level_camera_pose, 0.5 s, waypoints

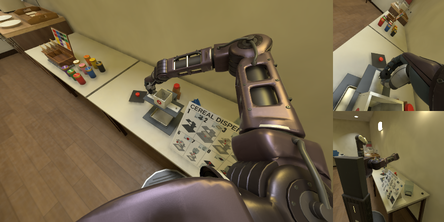R -86 445 438, -2 100 -1, -68 -1 74, 21, tips 12 23 105, 20 58 105, 5 55 105, -8 36 47, -18 35 43. Base. Camera 641, 0 83 56, 100 0 0
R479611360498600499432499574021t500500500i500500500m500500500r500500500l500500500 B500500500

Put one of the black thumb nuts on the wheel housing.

R478613359498600499439499579006t501511498i499494499m500496499l501499501
